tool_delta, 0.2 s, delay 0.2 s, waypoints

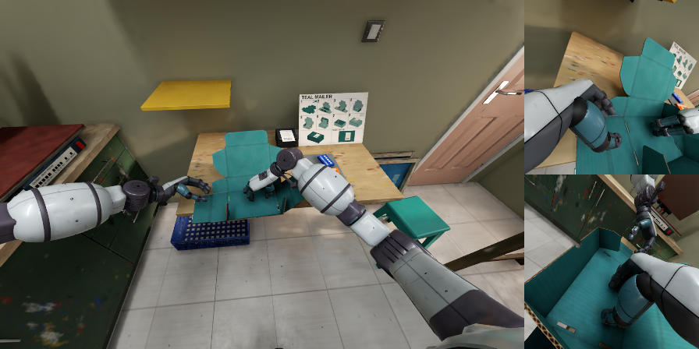R -11 666 485, -2 100 9, -99 -1 -13, 49, tips 21 23 153, 29 92 154, 6 92 155. L -256 627 472, 85 52 -6, 8 -24 -97, 45, tips 21 -25 153, 30 -91 155, 6 -90 155. Base. Head -4 47. Camera 1490, 0 73 69, 100 0 0

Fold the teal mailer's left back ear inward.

R502497514495501500508t501492501i501500500m500500500 L496438485476500478501t500500500i500500500m500501500 B500500500
